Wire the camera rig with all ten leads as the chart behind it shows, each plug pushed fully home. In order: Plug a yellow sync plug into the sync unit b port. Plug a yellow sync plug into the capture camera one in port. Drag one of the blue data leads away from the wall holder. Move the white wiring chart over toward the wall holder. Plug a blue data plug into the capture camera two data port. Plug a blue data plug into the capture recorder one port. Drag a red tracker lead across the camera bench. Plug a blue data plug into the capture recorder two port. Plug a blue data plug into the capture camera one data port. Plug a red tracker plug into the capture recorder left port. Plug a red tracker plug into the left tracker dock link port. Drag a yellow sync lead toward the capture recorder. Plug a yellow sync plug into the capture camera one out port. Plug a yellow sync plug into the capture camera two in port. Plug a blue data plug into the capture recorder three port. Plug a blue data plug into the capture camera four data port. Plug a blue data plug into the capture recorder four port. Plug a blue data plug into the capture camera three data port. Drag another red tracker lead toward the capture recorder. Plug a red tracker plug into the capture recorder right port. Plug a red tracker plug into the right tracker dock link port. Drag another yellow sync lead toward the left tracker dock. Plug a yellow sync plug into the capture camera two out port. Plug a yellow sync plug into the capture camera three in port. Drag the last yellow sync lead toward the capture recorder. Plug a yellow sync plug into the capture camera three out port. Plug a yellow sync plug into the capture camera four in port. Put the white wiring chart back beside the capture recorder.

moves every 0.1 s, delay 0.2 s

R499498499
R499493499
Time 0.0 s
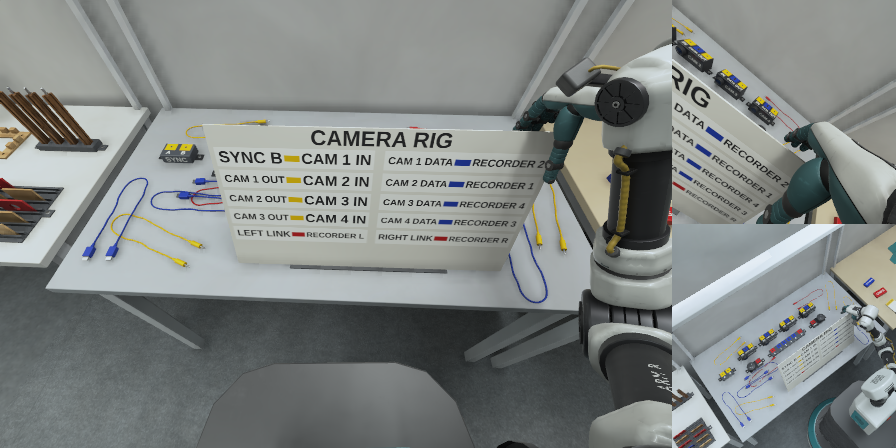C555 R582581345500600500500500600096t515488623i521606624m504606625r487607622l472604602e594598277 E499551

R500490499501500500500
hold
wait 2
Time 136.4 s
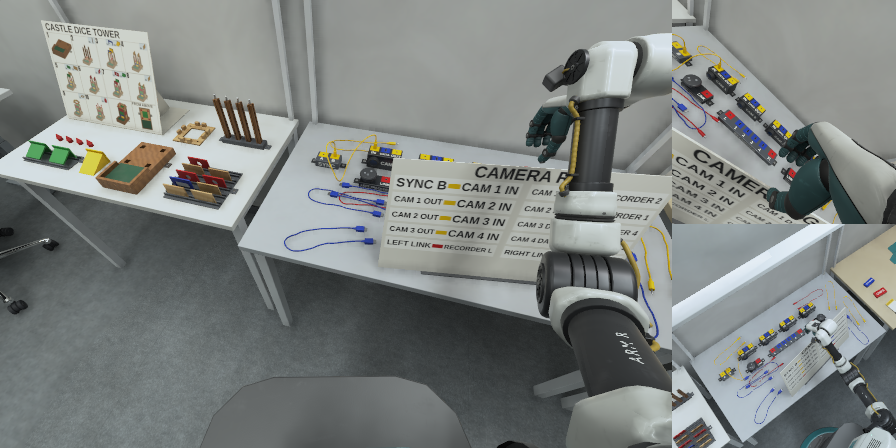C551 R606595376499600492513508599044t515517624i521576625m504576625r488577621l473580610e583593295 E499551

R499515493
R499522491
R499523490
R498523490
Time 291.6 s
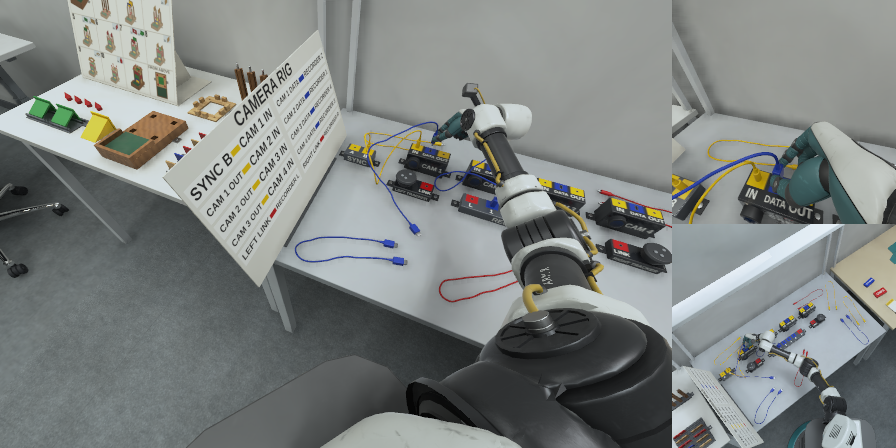C553 R577627426446580526542499591004t517533624i515560626m507545562r490543555l478542550e581592310 E471550

R500504498501498500500
R500511499501496500500
R499513499501496500500
R499509499
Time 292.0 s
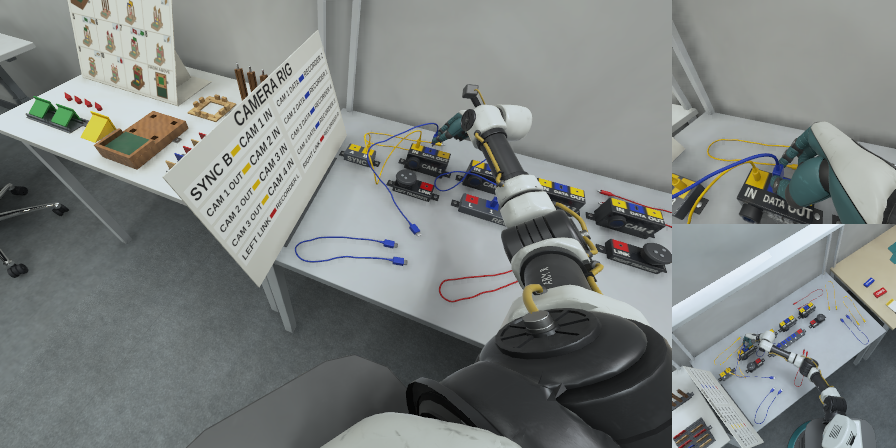C553 R577629426445580525540499592005t516533624i516560626m507545562r490543555l478542550e581592310 E471550

R500506497
R500504497
R499503497
R499502498
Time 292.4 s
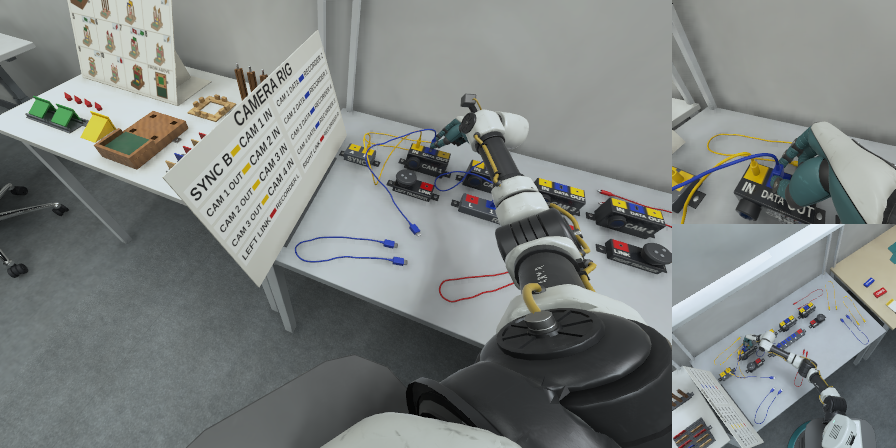C553 R577633426445580524538498592005t516533624i516560626m507545562r490543555l478542550e579593311 E471550

R499502498t500515495i503484494
R499503498t500518494i503481493
Rt500520493i504478491
Rt500523492i504476490
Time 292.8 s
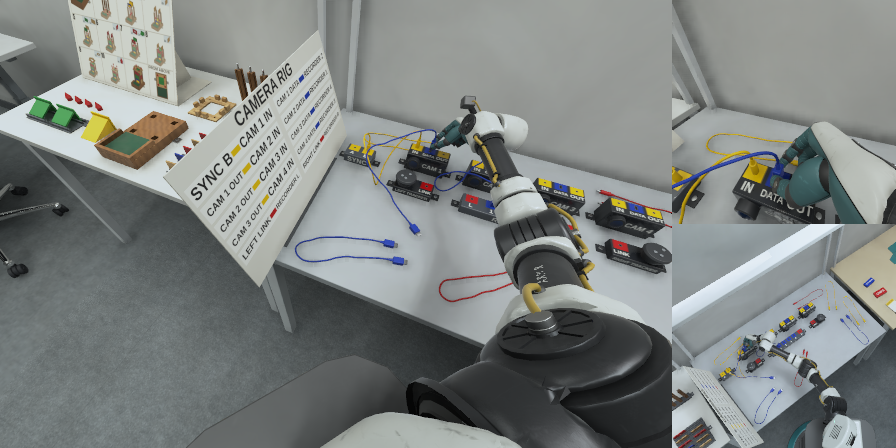C553 R577633426445580525538498592004t517533624i516560626m507545562r490543555l478542550e579593312 E471550

Rt501525490i505473488
Rt501526489i504472487
hold
hold
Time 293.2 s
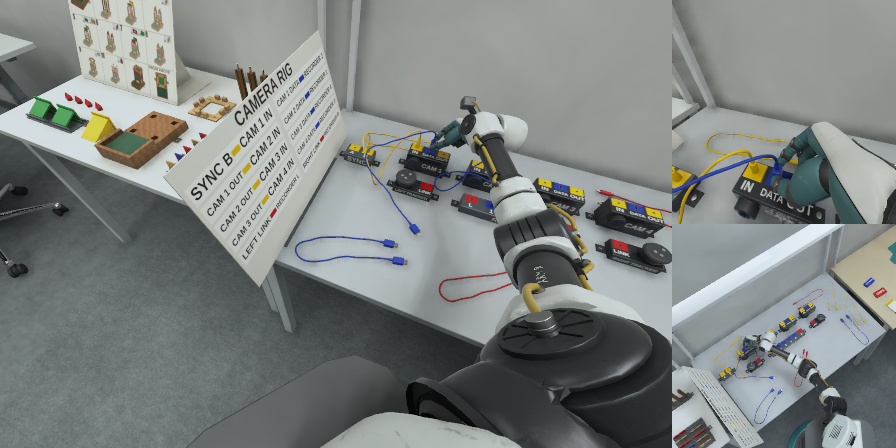C553 R577633426445580525538498592004t516534624i518559626m507545562r490543555l478542550e579593312 E471550

R499504497t503527488i506471486
R499507497
R499508497t502527488
R498508497
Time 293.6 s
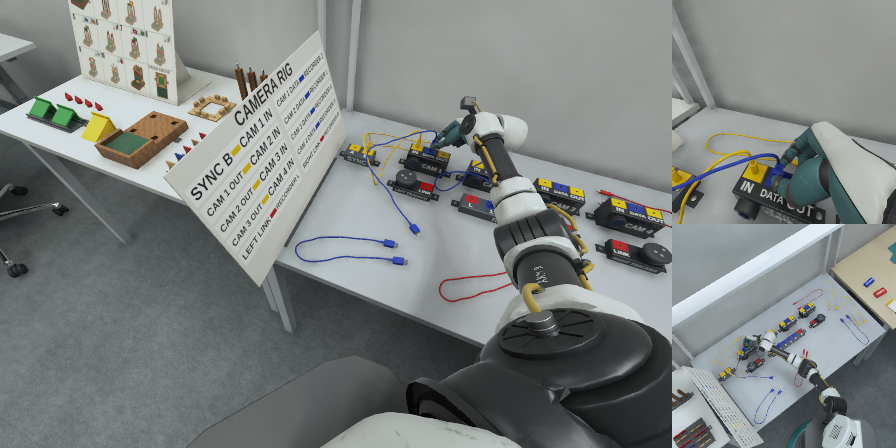C553 R577633426445580525539498592003t517534624i516559625m507545562r490543555l478542550e579593312 E471550

hold
hold
hold
R497500497
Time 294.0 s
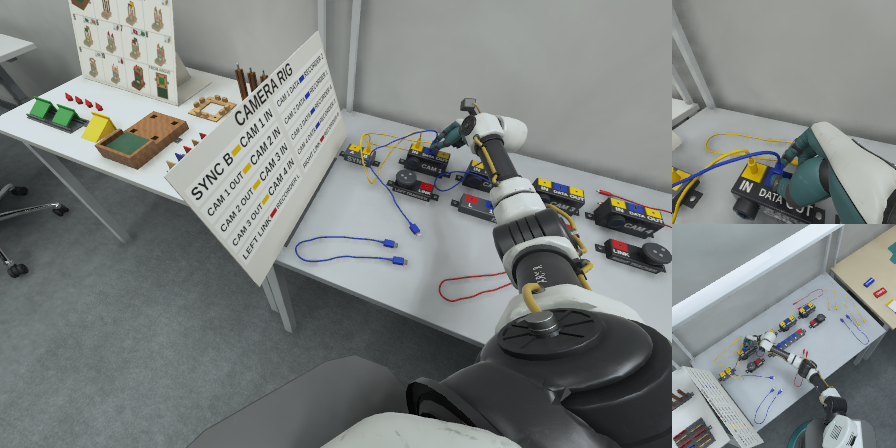C553 R578634427445579525538497592003t517534623i516559625m507545562r490543555l478542550e579593312 E471550

R497493497t500526489
R497492497
R497494496
R498498496t502523491i505475489
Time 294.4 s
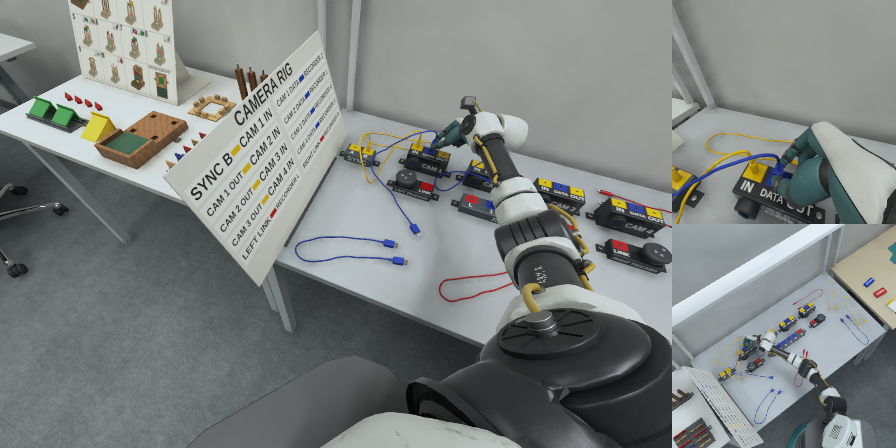C553 R577632426445580524538498592004t515534624i516559625m507545562r490543555l478542550e580593311 E471550

R499501496t501515495i503483493
R500502498t501511497i503486496
R499503498t501513496i503485495
R499503498t501516495i503482494
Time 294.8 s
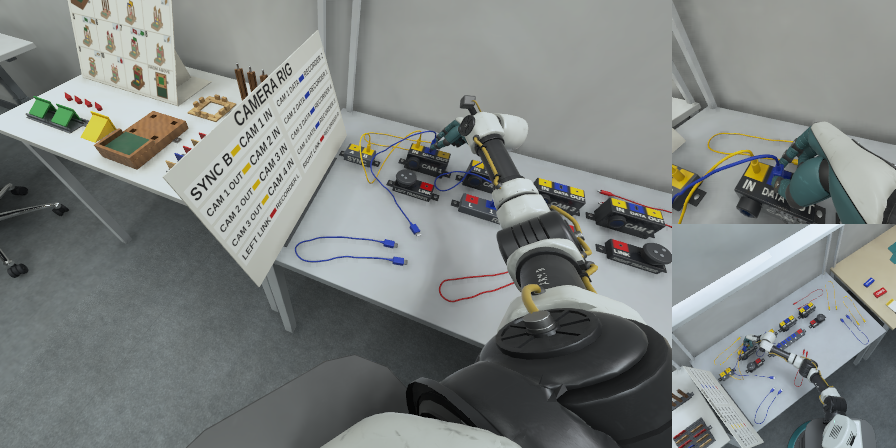C553 R577633426445580525538498592004t515533624i516560626m507545562r490543555l478542550e580593310 E471550

Rt501520493i503480491
Rt501522492i503477490
Rt501524490i502475488
Rt502527489i503473487
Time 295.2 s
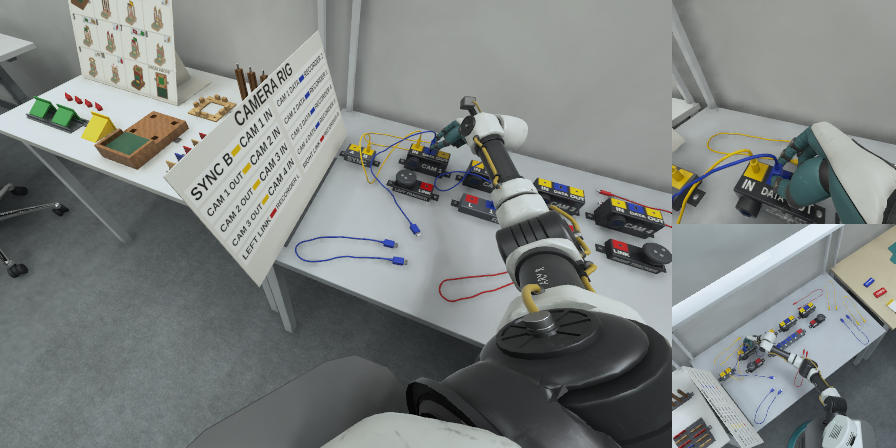C553 R577633426445580525539498592004t516533624i518559626m507545562r490543555l478542550e580593311 E471550

hold
hold
R499498497
R499494498
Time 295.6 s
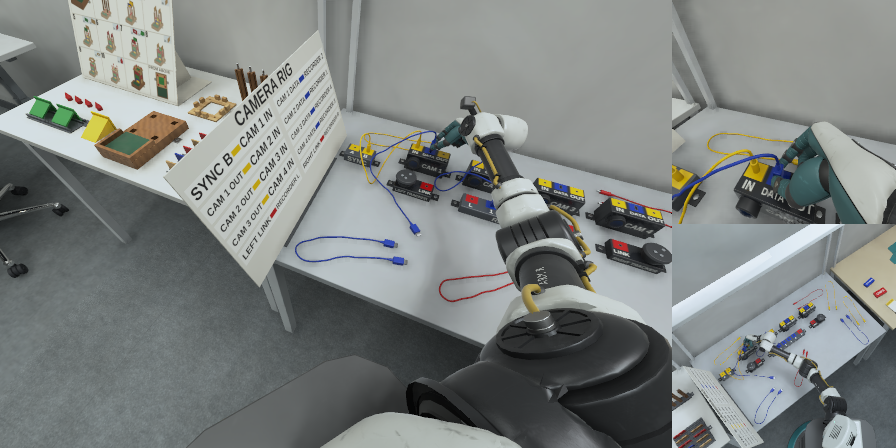C553 R577633426445580525538498592004t515533624i516559625m507545562r490543555l478542550e580593311 E471550

R499494499
R499495500t503524491i505476490
R500499499t503516495i503484494
R500503498t502512496i502487496
